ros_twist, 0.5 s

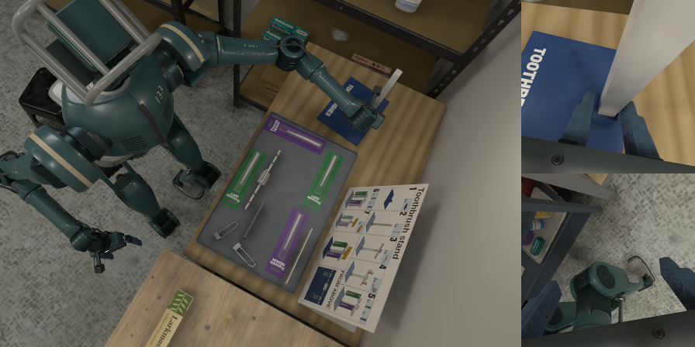R 165 -310 663, 26 19 -94, -45 -84 -30, 110. L 557 590 923, -1 71 -70, 100 1 -1, 30. Base. Camera 596 -206 2002, -16 31 -94, 78 62 7

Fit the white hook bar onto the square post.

right_twist: {linear: {x: 0.000, y: 0.000, z: 0.000}, angular: {x: 0.00, y: 0.00, z: 0.00}}
right_gripper: {position: 0.110}
left_twist: {linear: {x: 0.003, y: -0.029, z: 0.008}, angular: {x: 0.01, y: -0.01, z: 0.00}}
left_gripper: {position: 0.034}
cmd_vel: {linear: {x: 0.000, y: 0.000}, angular: {z: 0.000}}
